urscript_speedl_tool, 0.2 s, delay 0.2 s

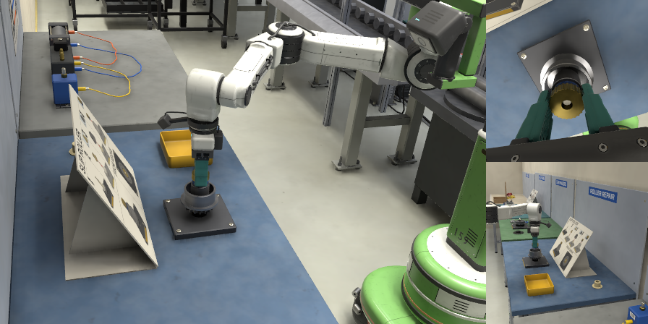R -46 691 1136, 0 100 0, -9 0 100, 41. Base. Camera 816, 4 49 87, 100 -8 0

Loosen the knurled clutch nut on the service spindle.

speedl(in_tool([0.000, 0.000, 0.000, 0.00, 0.00, -1.80]), a=5)
rq_move(112)
set_base([0.000, 0.000, 0.00])
